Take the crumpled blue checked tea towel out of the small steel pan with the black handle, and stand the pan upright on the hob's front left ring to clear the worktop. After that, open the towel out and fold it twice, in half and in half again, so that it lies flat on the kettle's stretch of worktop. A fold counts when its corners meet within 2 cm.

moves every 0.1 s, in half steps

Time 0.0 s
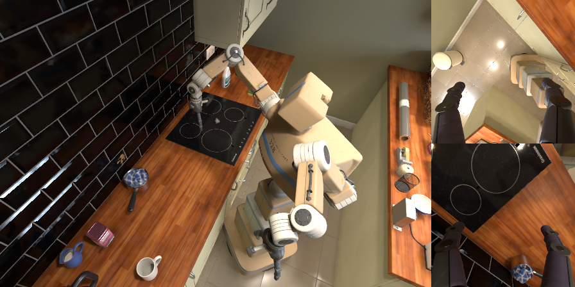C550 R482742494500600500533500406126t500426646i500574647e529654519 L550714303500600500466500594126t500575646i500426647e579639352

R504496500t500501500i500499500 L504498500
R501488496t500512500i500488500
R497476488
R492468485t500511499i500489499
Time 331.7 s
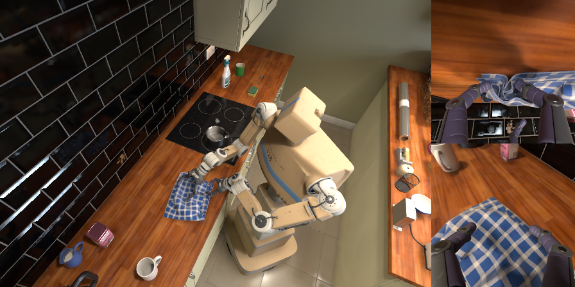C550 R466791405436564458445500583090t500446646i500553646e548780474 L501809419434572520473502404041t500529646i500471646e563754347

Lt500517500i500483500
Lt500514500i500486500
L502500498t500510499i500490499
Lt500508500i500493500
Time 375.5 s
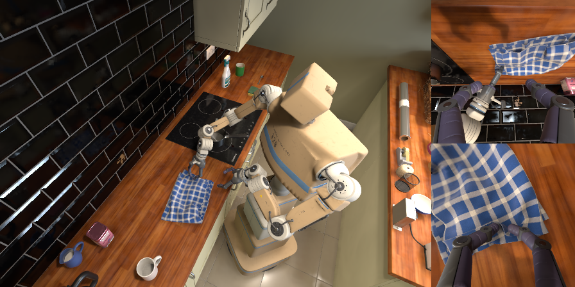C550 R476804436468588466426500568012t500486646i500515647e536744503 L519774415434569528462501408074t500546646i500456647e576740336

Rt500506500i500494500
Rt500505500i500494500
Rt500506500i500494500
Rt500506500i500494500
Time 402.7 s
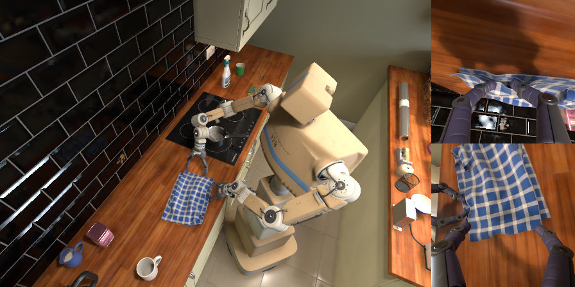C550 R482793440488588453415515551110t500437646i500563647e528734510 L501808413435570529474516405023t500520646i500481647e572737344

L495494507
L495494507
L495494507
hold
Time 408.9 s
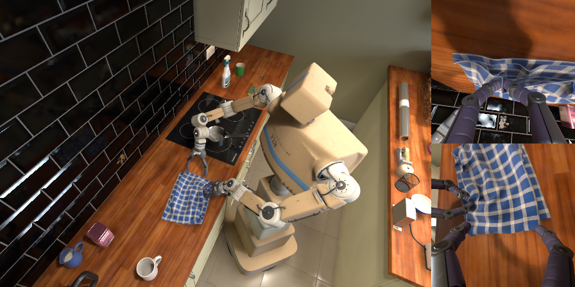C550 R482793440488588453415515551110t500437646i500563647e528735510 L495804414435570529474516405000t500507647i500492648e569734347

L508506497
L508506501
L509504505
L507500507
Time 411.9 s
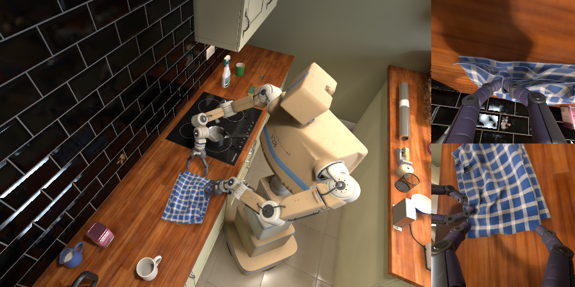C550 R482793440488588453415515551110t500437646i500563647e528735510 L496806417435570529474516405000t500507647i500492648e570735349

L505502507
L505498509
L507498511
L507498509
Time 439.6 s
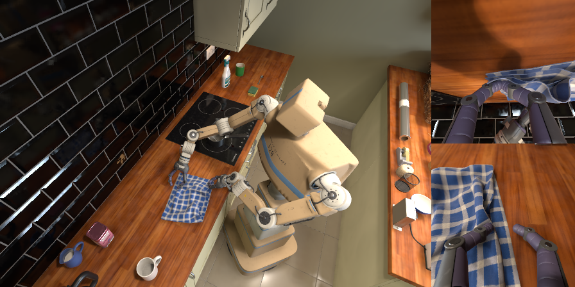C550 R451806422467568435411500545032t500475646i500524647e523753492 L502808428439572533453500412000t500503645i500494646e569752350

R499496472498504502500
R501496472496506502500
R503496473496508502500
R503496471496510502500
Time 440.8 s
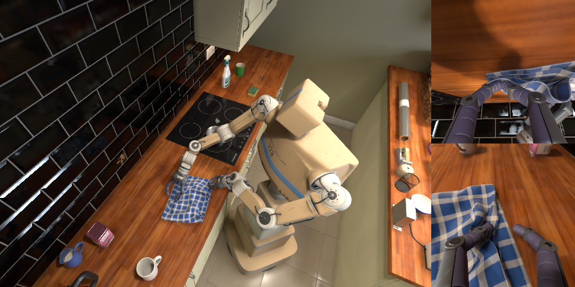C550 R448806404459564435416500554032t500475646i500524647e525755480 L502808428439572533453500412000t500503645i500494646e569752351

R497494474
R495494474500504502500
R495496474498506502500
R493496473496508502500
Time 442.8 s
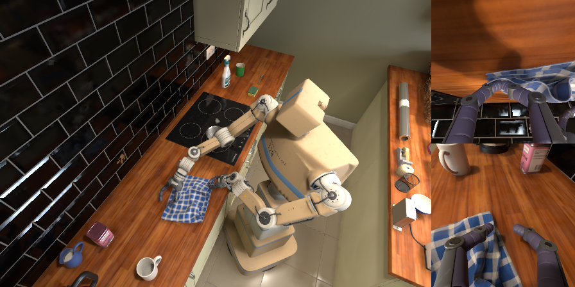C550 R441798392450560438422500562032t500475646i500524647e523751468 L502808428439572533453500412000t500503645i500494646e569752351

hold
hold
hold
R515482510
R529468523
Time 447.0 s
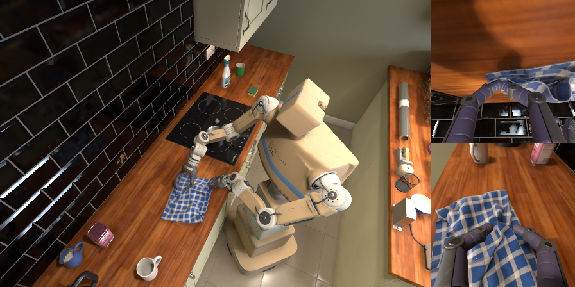C550 R462792410458564435416500554032t500475646i500524647e533762489 L502809428439572533453500412000t500503645i500494646e569752351

R499512492
R496526484
R496534480
R496532480
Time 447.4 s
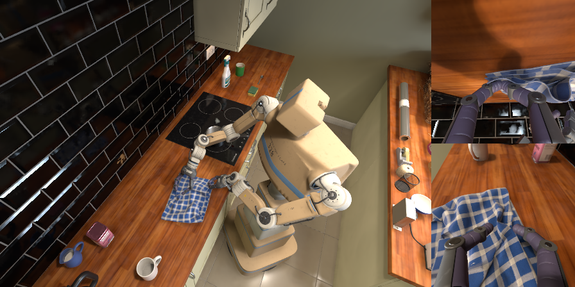C550 R461797408458564435416500554032t500475646i500524647e533763487 L502809428439572533453500412000t500503645i500494646e569752351

R494532483
R494530485502500500500
R490522487
R489516491
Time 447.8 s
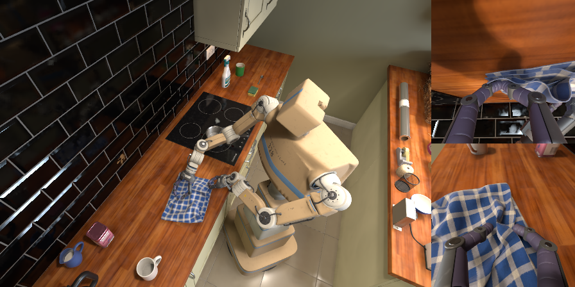C550 R458804404459564436416500554032t500475646i500524647e532762484 L502809428439572533453500412000t500503645i500494646e569752351

R487510496
R484506498
R482502500
R482500502
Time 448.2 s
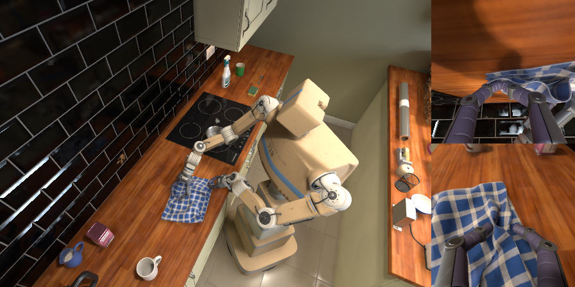C550 R454806404459564436416500554032t500475646i500524647e530760481 L502809428439572533453500412000t500503645i500494646e569752351

R480498502
R480498502
R480496500
R480496502
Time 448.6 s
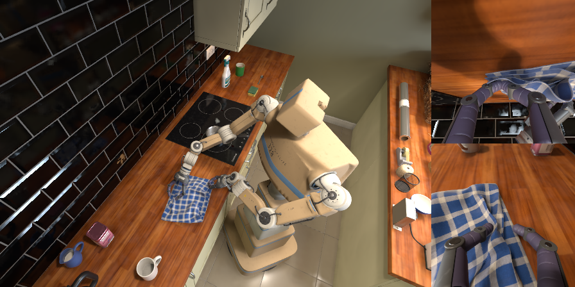C550 R450806405459564436416500554032t500475646i500524647e526757479 L502809428439572533453500412000t500503645i500494646e569752351

R482492502
R482484502
R488472503
R495462505
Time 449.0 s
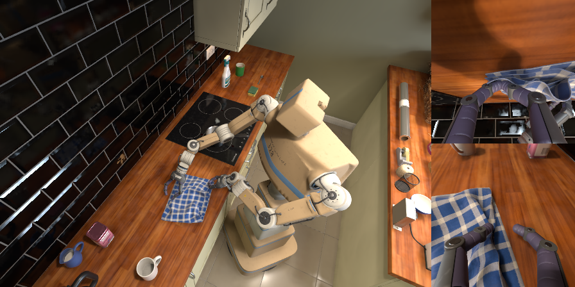C550 R445804405459564436416500554032t500475646i500524647e523753478 L502809428439572533453500412000t500503645i500494646e569752351

R501458506
R511456507
R530460512502496500500e503504526
R549466518504492498500
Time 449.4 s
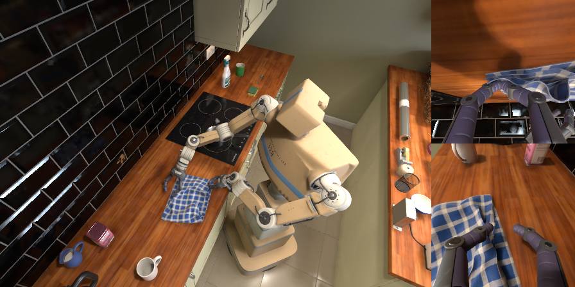C550 R447796407459565436415500553032t500475646i500524647e524754482 L502809428439572533453500412000t500503645i500494646e569752351

R561472523504490498500
R567476524504490498500
R569480524504488498500
R567486524505488495500
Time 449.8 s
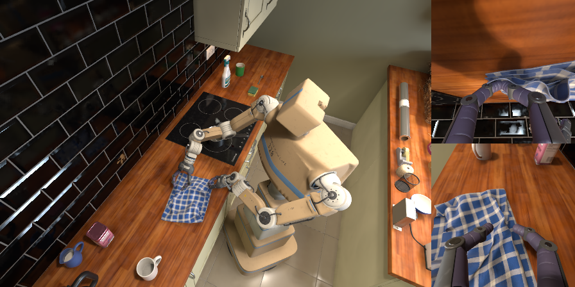C550 R460791412464567435412499547032t500475646i500524647e528758489 L502809428439572533453500412000t500503645i500494646e569752351

R563492520509486495500
R557496517515484492500e484484518
R555500517517484492500e474474521
R553502520517484492500e474472521
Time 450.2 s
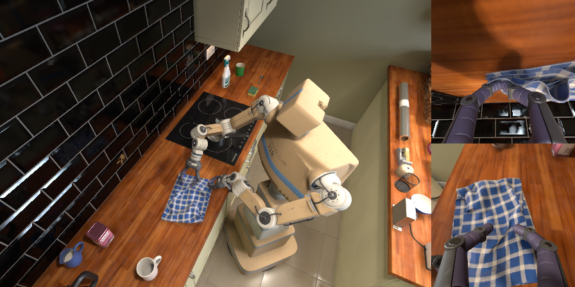C550 R472790416473574438408499539032t500475646i500524647e527757494 L502809428439572533453500412000t500503645i500494646e569752351

R551504518517486492500e476472519
R542502515515488492500e478472515
R527500509509492495500e485482508
hold
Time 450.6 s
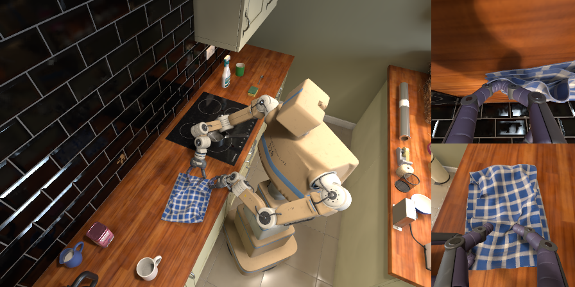C550 R480792420481581444405499531032t500475646i500524647e524752498 L502809428439572533453500412000t500503645i500494646e569752351

R506498499
hold
hold
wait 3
R504506500t500494500i500506500
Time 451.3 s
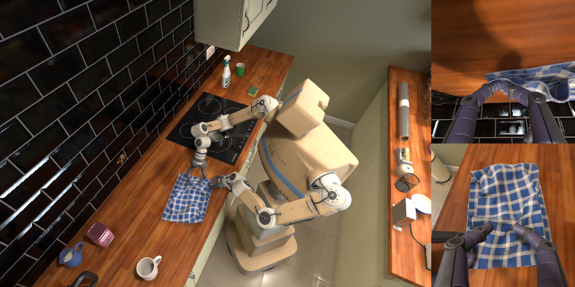C550 R481792420482581444405500531032t500475646i500524647e523752498 L502809428439572533453500412000t500503645i500494646e569752351

R508514499t500486500i500514500e505502509
R510518499e504500514
R508518499e503500512
R508518497
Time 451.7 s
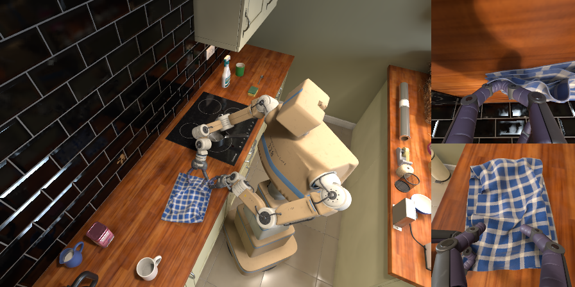C550 R482796420482581444405500531058t500462646i500537647e524752500 L502808428439572533453500412000t500503645i500494646e569752351

R505516493
R505514491
R503512490
R503512490
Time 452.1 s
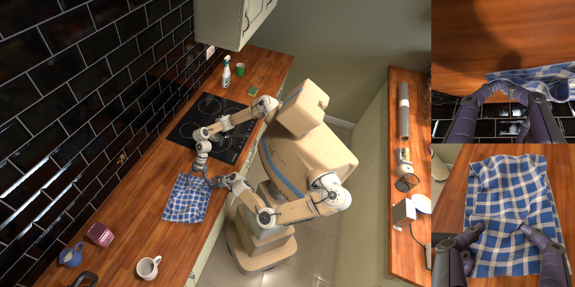C550 R482800418482581444405500531060t500462646i500538647e526754499 L502809428439572533453500412000t500503645i500494646e569752351

R503510490
R502510488
R501510488
R500510486
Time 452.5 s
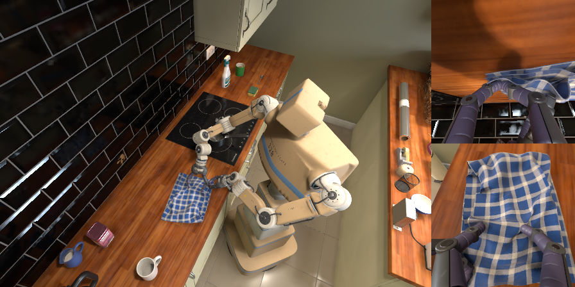C550 R482803416482581444405500531060t500462646i500538647e526755497 L502809428439572533453500412000t500503645i500494646e569752351

R500508486
R500506486
R500506486
R500504484
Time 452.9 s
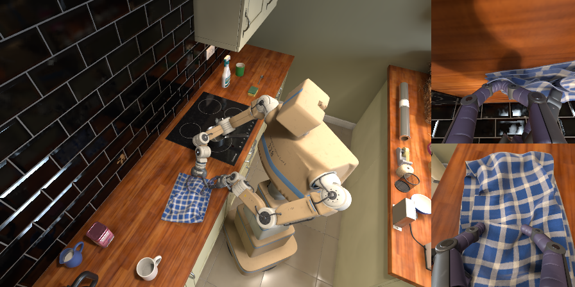C550 R481805413482581444405500531060t500462646i500538647e526755495 L502809428439572533453500412000t500503645i500494646e569752351

R502504486
R502502486
R501502488
R500500486
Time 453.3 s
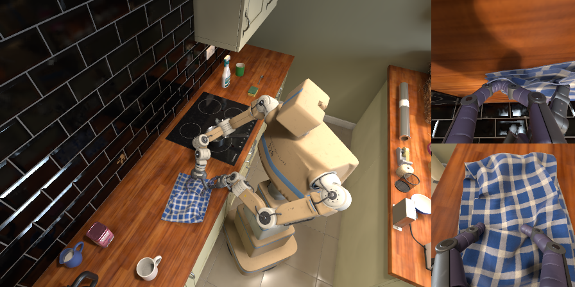C550 R481806410482581444405500531060t500462646i500538647e526756492 L502809428439572533453500412000t500503645i500494646e569752351

R500496486
R501484490
R499472492
R499464492
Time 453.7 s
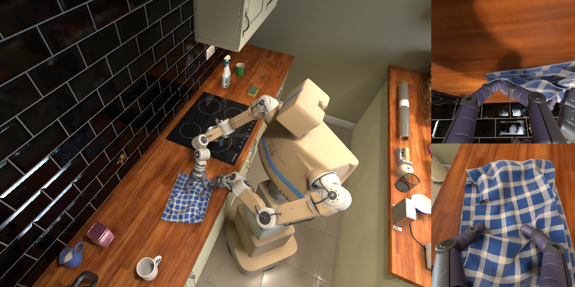C550 R480803408482581444405500531060t500462646i500538647e525755490 L502809428439572533453500412000t500503645i500494646e569752351

R497462492
R494464487496504502500
R489468479492508503500
R484474472489516505500
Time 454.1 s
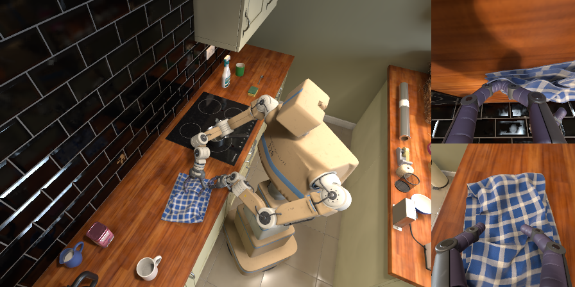C550 R478796405478578442406500535060t500462646i500538647e523753489 L502809428439572533453500412000t500503645i500494646e569752351

R477478464485522506500
R478482466483522506500
R482486472485518506500
R490490483
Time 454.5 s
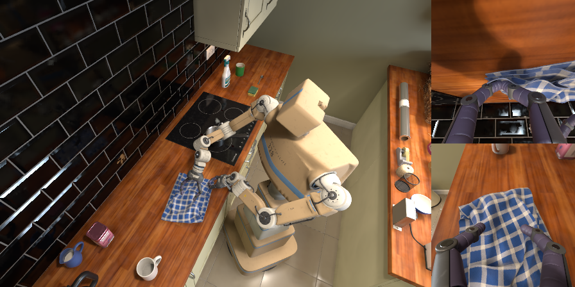C550 R473793399467571438412501547060t500462646i500538647e526756487 L502809428439572533453500412000t500503645i500494646e569752351

R499496494498504502500
R502496498
hold
R502498498
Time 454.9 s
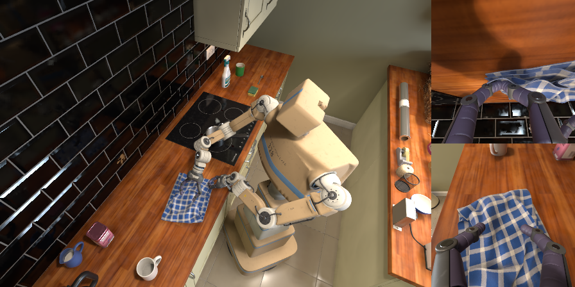C550 R472793398466571438412500548060t500462646i500538647e526757486 L502809428439572533453500412000t500503645i500494646e569752351

R498506486
R495516474500500502500
R492522467
R492522469
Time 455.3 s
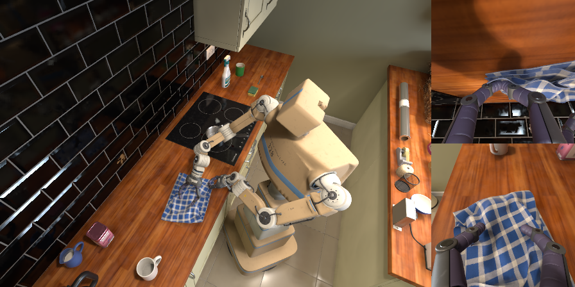C550 R470797393466571438412500548060t500462646i500538647e526757483 L502809428439572533453500412000t500503645i500494646e569752351

R493522477
R494522485
R495520493
R496518497
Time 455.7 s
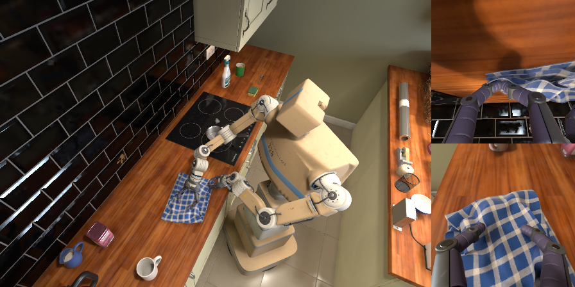C550 R469802390466571438412500548060t500462646i500538647e526757479 L502809428439572533453500412000t500503645i500494646e569752351

R496516500
R496510500
R494506501
R492506499
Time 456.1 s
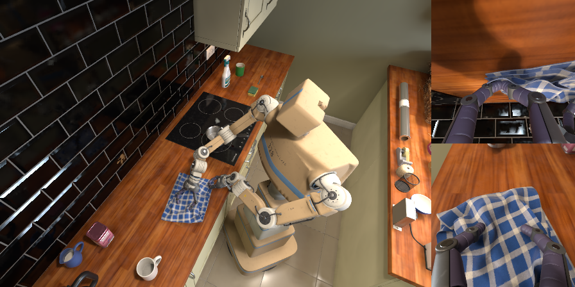C550 R467805391466571438412500548060t500462646i500538647e526757478 L502809428439572533453500412000t500503645i500494646e569752351

R492506499
R494504499
R494492497500500500500
R493478493
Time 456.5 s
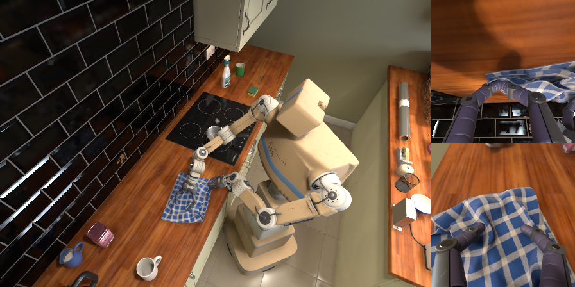C550 R465805390466571438412500548060t500461646i500538647e526756477 L502809428439572533453500412000t500503645i500494646e569752351

R493470489
R492470487498502502500
R488478485493506505500
R486490482489510507500
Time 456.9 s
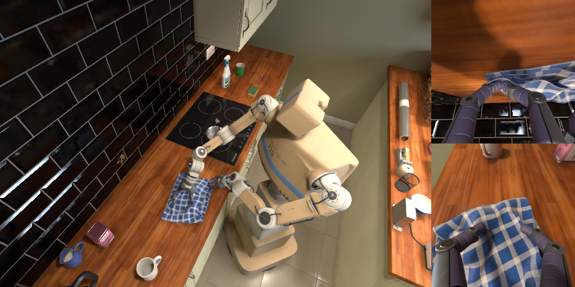C550 R462801387463568437414500551060t500461646i500538647e524754475 L502809428439572533453500412000t500503645i500494646e569752351

R488502483491510505500
R490510485492506503500
R493514489496504502500
R497514490
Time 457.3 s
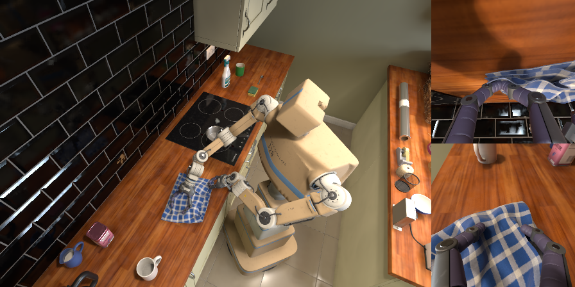C550 R459803384459564436416500554060t500461646i500538647e526755473 L502809428439572533453500412000t500503645i500494646e569752351

R499514490500500502500
R499510490
R499506490
R499504490
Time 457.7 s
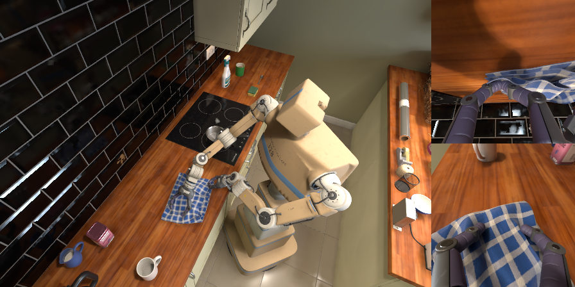C550 R458806382459564435416500554060t500461646i500538647e526754470 L502809428439572533453500412000t500503645i500494646e569752351

R497502488
R497500490
R499486494
R502470502
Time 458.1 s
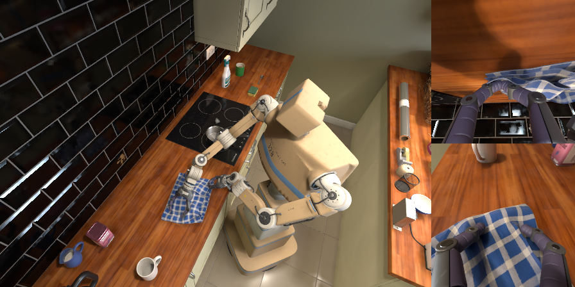C550 R457805381459564435416500554060t500461646i500538647e525753467 L502809428439572533453500412000t500503645i500494646e569752351

R505462507
R505460511
R508462517502498498500
R509466525504496498500
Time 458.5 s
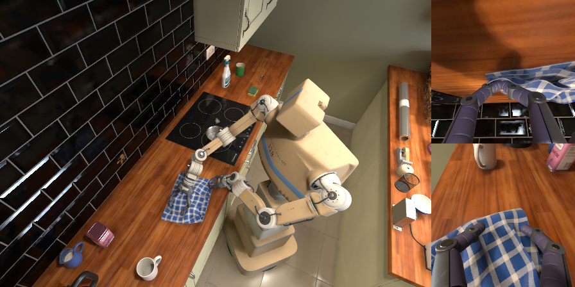C550 R458797384459565436415500553060t500461646i500538647e524753471 L502809428439572533453500412000t500503645i500494646e569752351

R514468535506494497500
R516472544507494495500
R518478544509492495500
R515480540507492495500
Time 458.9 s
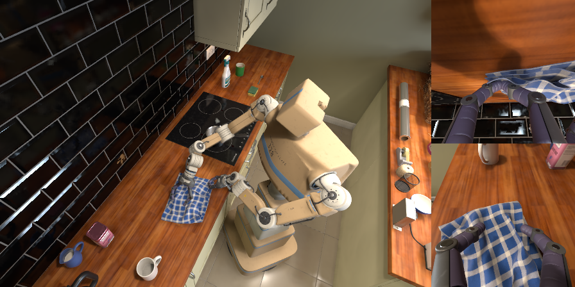C550 R461793393464569437413499549060t500461646i500538647e523753478 L502809428439572533453500412000t500503645i500494646e569752351

R509486525
R505492507502498498500
hold
hold
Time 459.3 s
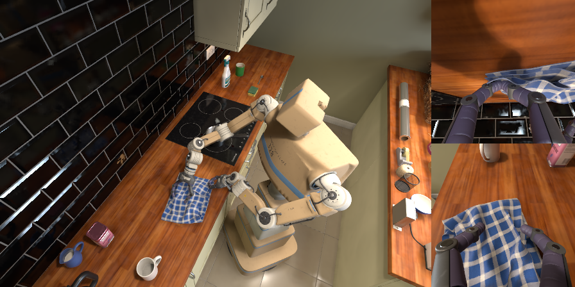C550 R461792395466570438412500548060t500461646i500538647e522752479 L502809428439572533453500412000t500503645i500494646e569752351

R504498500
hold
hold
R504498500
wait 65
R501492522502496500500t500502500i500498500
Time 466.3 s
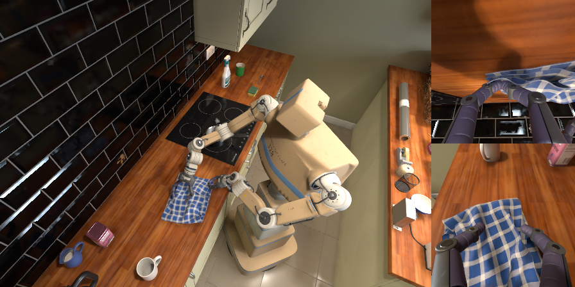C550 R462792395466571438412500548060t500461646i500538647e522752479 L502809428439572533453500412000t500503645i500494646e569752351

R496488547504492500500t500503500i500495500e483482528
R492484563506492497500t500512498i500483497
R493482571508490497500t500504500i500494499
R492482569506490497500t500514497i500481495
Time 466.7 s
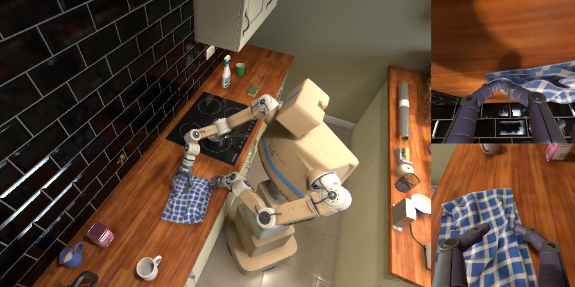C550 R460789409471574439409499542041t500469645i500527645e520749487 L502809428439572533453500412000t500503645i500494646e569752351

R493484571506488497500t500497501i500506501
R495490571506490497500
R496494569506492497500
R500500566504494498500
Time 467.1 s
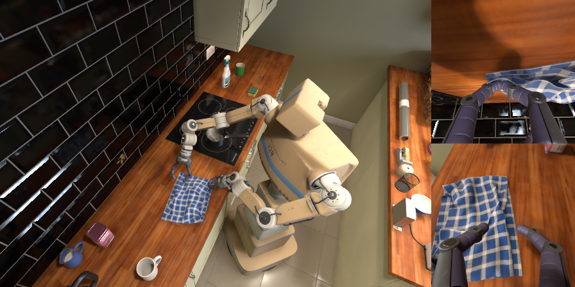C550 R459788424476576440407500536048t500467646i500532646e518745495 L502809428439572533453500412000t500503645i500494646e569752351

R502506564e500484548
R503510560e506488550
R505514560e512496545
R507516560
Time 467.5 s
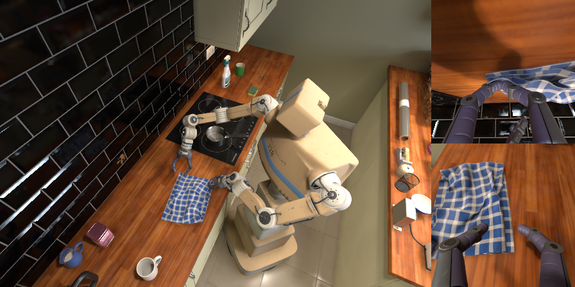C550 R459791437477576440406500535049t500467646i500533646e519744505 L502809428439572533453500412000t500503645i500494646e569752351

R507516560
R507512554
R507510543
R505504524
